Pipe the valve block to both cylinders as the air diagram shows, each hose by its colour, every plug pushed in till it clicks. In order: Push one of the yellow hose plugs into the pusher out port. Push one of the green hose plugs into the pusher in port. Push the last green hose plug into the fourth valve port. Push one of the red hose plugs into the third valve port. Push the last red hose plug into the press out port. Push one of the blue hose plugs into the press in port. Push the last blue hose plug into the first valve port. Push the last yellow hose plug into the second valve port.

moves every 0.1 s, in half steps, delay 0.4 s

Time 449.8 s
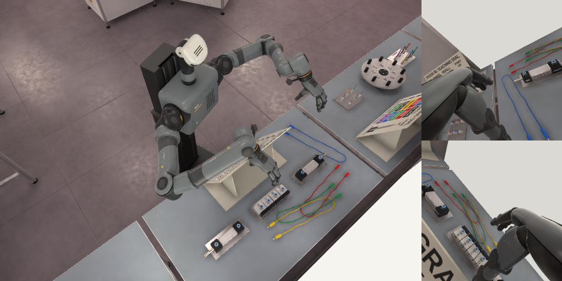C556 R544762385501600500584499446096t517487622i529606624m506607625r482607621e448749363 L605759472500600500416500555096t517513622i529394623m506393625r482393621e563749567

hold
R495504487503502496500
R488508468507504492500
R484510443516510487500
R487510421524518486500
R487504412523524493500
R486494415517524503500
R485488431508516507500
R484490452503508505500
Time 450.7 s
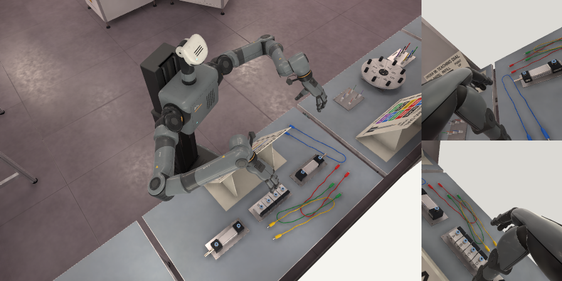C556 R542764376508599508581498441096t517487622i529606623m506607625r482607621e441751363 L605759472500600500416500555096t517513622i529394623m506393625r482393621e563749567

R488494472
R494498488
R499500498498500501500
hold
hold
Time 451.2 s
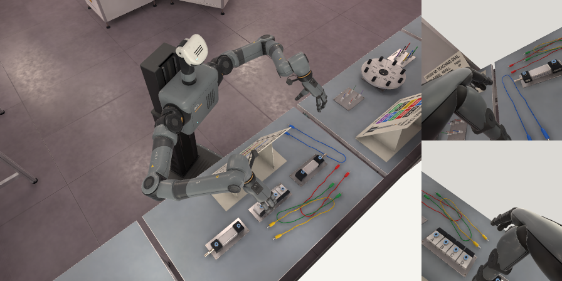C556 R538762358508598518571507430096t517487622i529606623m506607625r482607621e435750363 L605759472500600500417500555096t517513622i529394623m506393625r482393621e563749567

hold
L498498501
R500492500e502498499 L498492501e498490501
R500478500e502486499 L500480500e499480498
R500464500e500468500 L500466500e502468499
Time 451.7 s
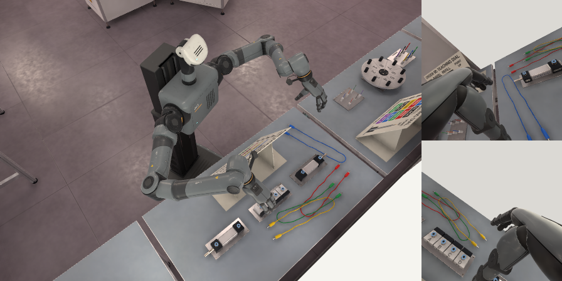C556 R538762358508598517571506430096t517487622i529606623m506607625r482607621e435749363 L605759472500600500416500555096t517513622i529394623m506393625r482393621e563749567

R500456500e500460500 L500456500e501460497
R498450501e502456499 L498448501e501456497
R500456500e500460500 L500456500e501460497
R500460500e500462500 L500460500e500462500
R500460500e498460501 L500460500e500458500
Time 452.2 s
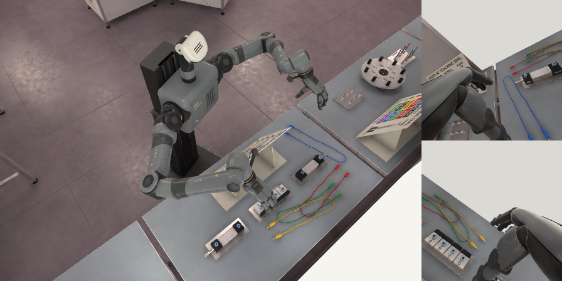C556 R538756358508598517571506430096t517487622i529606623m506607625r482607621e435746363 L605754472500600500416500555096t517513622i529394623m506393625r482393621e563745567

R500456500e500456500 L500456500e500456500
R500452500e500454500 L500452500e500454500
R500452500e500454500 L500452500e500454500
R500456500e498456501 L500456500e498456501
R500458500e498456501 L500458500e498456501
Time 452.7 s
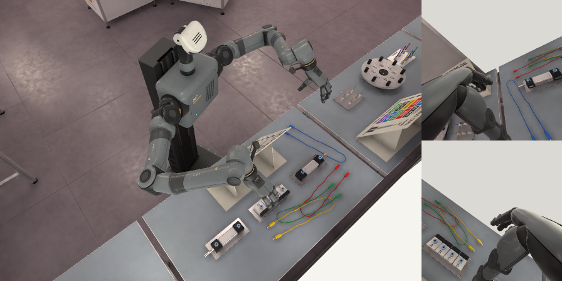C556 R538744358508598517571506430096t517487622i529606623m506607625r482607621e435735363 L605742472500600500416500555096t517513622i529394623m506393625r482393621e563734566

R500456500e498454501 L500456500e498454501
R500458500e497456499 L500458500e496456502
R498468501e496462500 L498468501e498462501
R498482501e496476500 L498482501e497474504
L500494500
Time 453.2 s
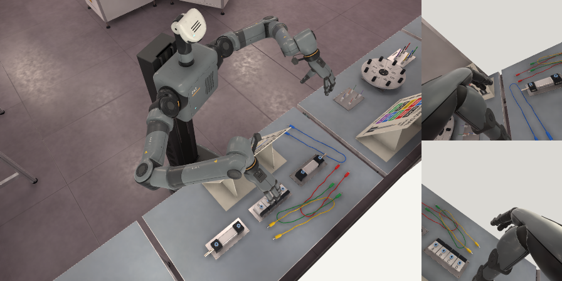C556 R538732358508598517571506430096t517487622i529606623m506607625r482607621e435722363 L605729472500600500417500555096t517513622i529394623m506393625r482393621e563721566

hold
hold
hold
hold
B503500497
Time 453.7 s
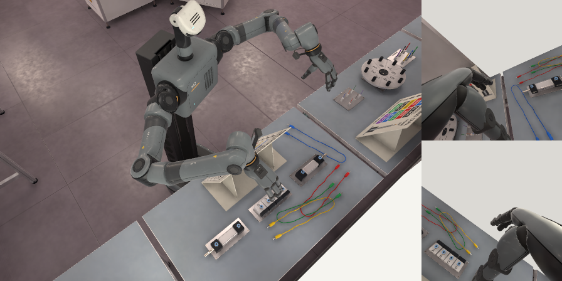C556 R537726358508598517571506430096t517487622i529606623m506607625r482607621e435714363 L604723472500600500417500555096t517513622i529394623m506393625r482393621e563713567

B515500489
B530499478
R509506491 B541499469
L512508484 B545499466
R506506490 B541499470
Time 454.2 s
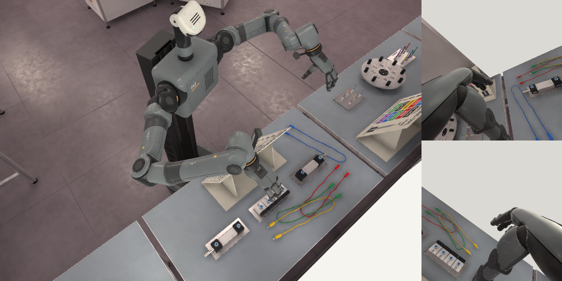C556 R537726357508598517571506430096t517487622i529606623m506607625r482607621e435714363 L605723472501600500417501555096t517513622i529394623m506393625r482393621e563713566

B530499477
B513500492
R487490516 L485490517 B502500512
B499500532
R494492516 L493494519 B499500549
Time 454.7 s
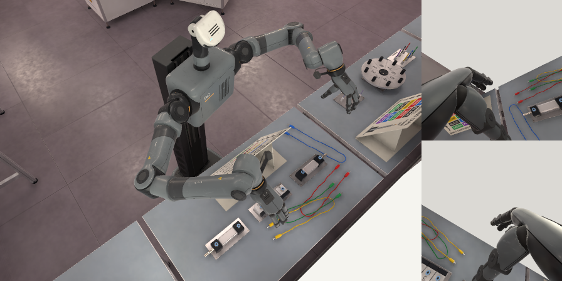C556 R541727334509598516563507422096t517487622i529606623m506607625r482607621e438714354 L620724440500600500423500564096t517513622i529394623m506393625r482393621e586713543

R511500503 B499500557
B500500555
B501500543
B501500526
R487494501
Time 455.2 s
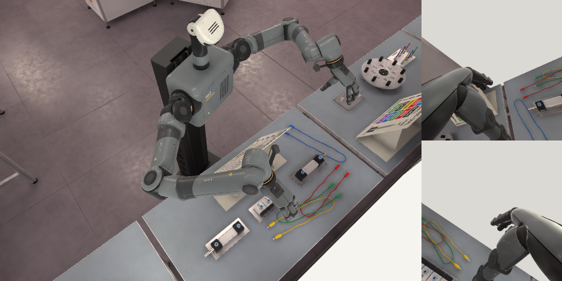C556 R552725343509598516570506428096t517487622i529606623m506607625r482607621e448714350 L621722456501600500418501557096t517513622i529394623m506393625r482393621e585713548

R488496498 L491494499
hold
hold
hold
hold
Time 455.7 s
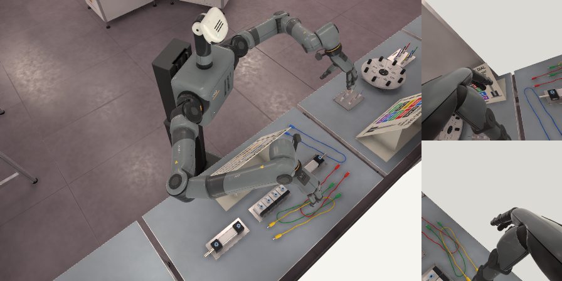C556 R569726352506598517577506437096t517487622i529606623m506607625r482607621e466714348 L625723473500600499412501547096t517513622i529394623m506393625r482393621e575713563

hold
R496498502
L499500498
hold
hold
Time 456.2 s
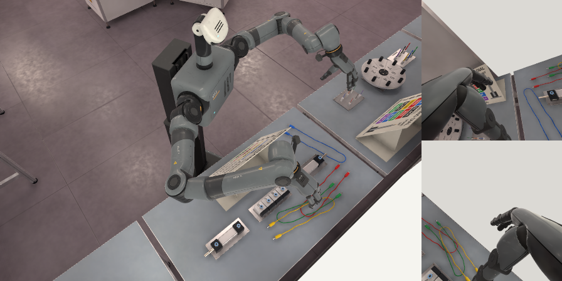C556 R568726351506598517577506436096t517487622i529606623m506607625r482607621e465714348 L625723471500600500412500548096t517513622i529394623m506393625r482393621e575713562

Rm500488501r501494501
Rm500457489r503467498
Ri500499500m500442465r505439475 L498498501
Rm500456456r504446454
Rm500480466r502471452
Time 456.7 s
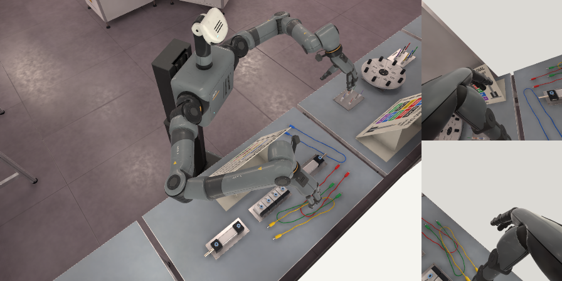C556 R568726351506598517577506436096t517487622i529606623m506607625r482607621e465714348 L625723471500600500412500548096t517513622i529394623m506393625r482393621e575713562

Rr500492473
Rm500498493r500498492
Rm500500496r500500495
Rm500500497e496488500
Re486466502 Le500500500
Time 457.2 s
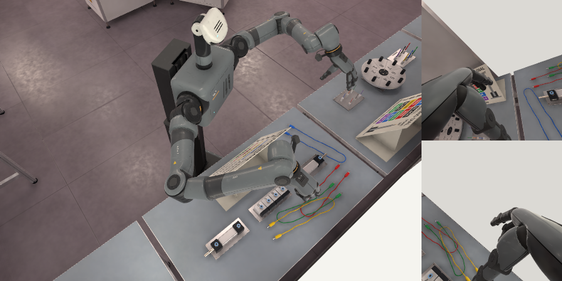C556 R568726351506598517577506436071t517487622i529605624m506545580r487541574e465714348 L625723471500600500412500548096t517513622i529394623m506393625r482393621e575713562

Re477446503
Re478446505
Re485450506
Re488454507
Re486458508
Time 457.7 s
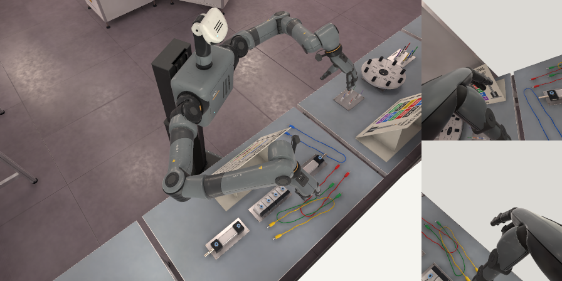C556 R568726351506598517577506436071t517487622i529605624m506544575r487541567e463708348 L625723471500600500412500548096t517513622i529394623m506393625r482393621e575713562

Re489462509
Re489464509
Re493466509
Re495468509
Re495472509
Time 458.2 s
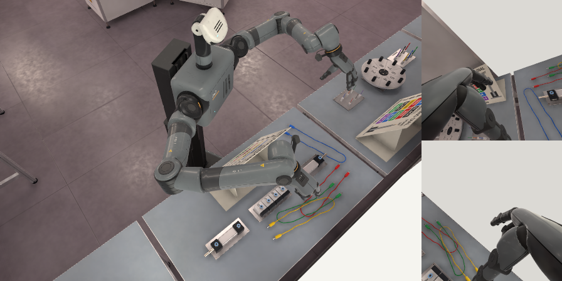C556 R568726351506598517577506436071t517487622i529605624m506544575r487541567e460698350 L625723471500600500412500548096t517513622i529394623m506393625r482393621e575713562

Re495474509
Re497474510
Re497474510
Re497474510
Re497474510
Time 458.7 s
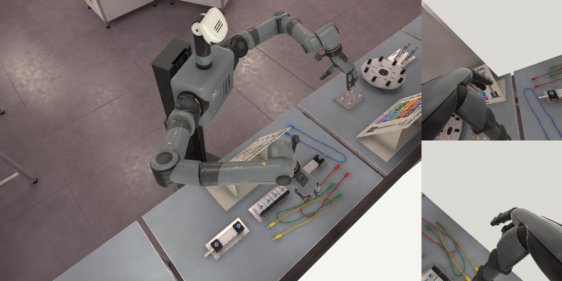C556 R568726351506598517577506436071t517487622i529605624m506544575r487541567e458689352 L625723471500600500412500548096t517513622i529394623m506393625r482393621e575713562

Re498474512
Re500476511
Re500474511
Re501472513
hold
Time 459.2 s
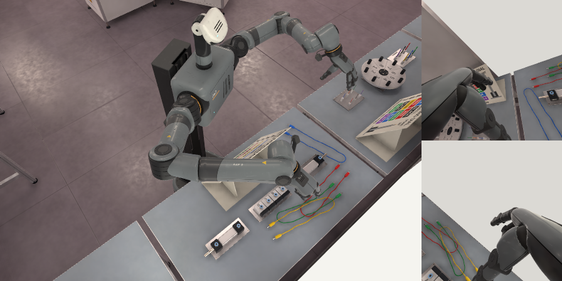C556 R568726351506598517577506436071t517487622i529605624m506544575r487541567e457682355 L625723471500600500412500548096t517513622i529394623m506393625r482393621e575713562

hold
hold
R499500498
hold
R498502501t500502501i499494502
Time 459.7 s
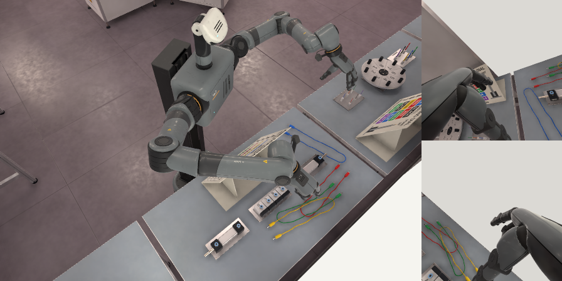C556 R568726351506598517577506436071t517487622i529605624m506544575r487541567e457675357 L625723471500600500412500548096t517513622i529394623m506393625r482393621e575713562

R493516499496500500500t500507502i499487502
R487534494490498497500t500511502i499485499
R487546494478496494500t500511501i499489497
R488552498467496492500t500511498i499491490
R491554504459498490500t500510493i499489485
R494554507457500489500t500511487i499489488
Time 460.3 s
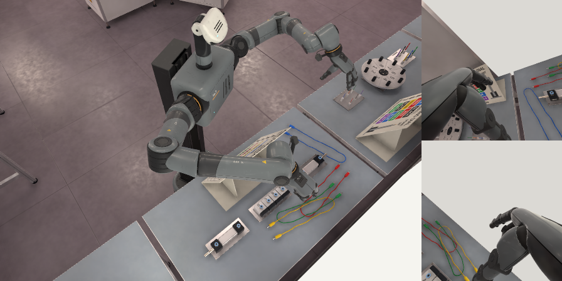C556 R567728351507599515577504436062t517491623i528595626m506544575r487541567e456676357 L625723471500600500412500548096t517513622i529394623m506393625r482393621e575713562

R497556508459506490500t500511486i499490494
R499560507462514492500t500510490i499490498
R497572503467526494500t500511496i499495500
R498582501471534497500t500507499i500499499
R499588498477542501500t500503499i499495499m500500499r500500499
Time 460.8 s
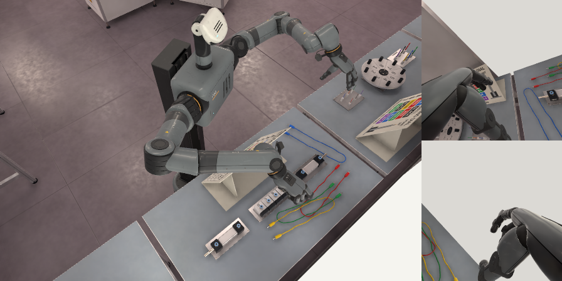C556 R565743350515597483577478441033t517511615i527576610m506544575r487541567e453678357 L625723471500600500412500548096t517513622i529394623m506393625r482393621e575713562

R499590498485548506500t500498500i500498500m500501500r500499500
R497588497493552514500t500502500m500500501
R493584494499550518500t500501500i500499500m500500501
R493580492502548521500t501508498i500493497m500500497r500501498
R492580490506548521500t500502500i500501500m500500499r500501500
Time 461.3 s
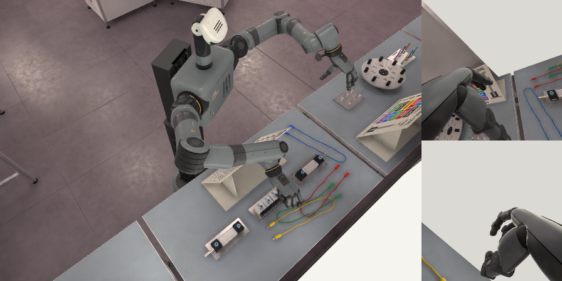C556 R564764349508589456558460429017t517522608i526567608m506544575r487541566e477677357 L625723471500600500412500548096t517513622i529394623m506393625r482393621e575713562

R492580490509548522500
R492580490510544524500r500500501e561570527
R489580489510540526500m500500501e556572531
R487576490512536523500e540578525
R485568491509528518500
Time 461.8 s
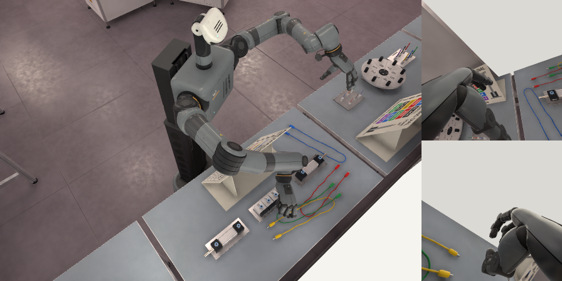C556 R561786347472588462526468409012t518526607i526565608m506544574r487541566e505691362 L625723471500600500412500548096t517513622i529394623m506393625r482393621e575713562

R484558492508520514500
R483544494504512509500
R488528498
R494514500
R498504501
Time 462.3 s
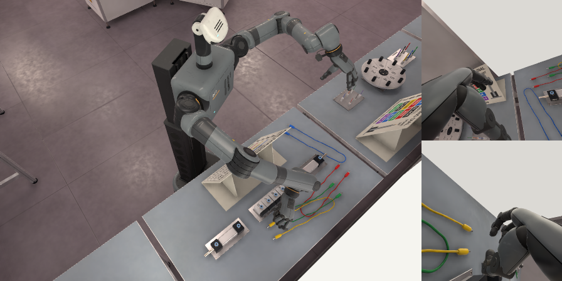C556 R557807346444581484499480402015t517525608i526568609m506544575r487541567e517712369 L625723471500600500412500548096t517513622i529394623m506393625r482393621e575712562

hold
hold
R497512499
R496528500502500499500
R493538499
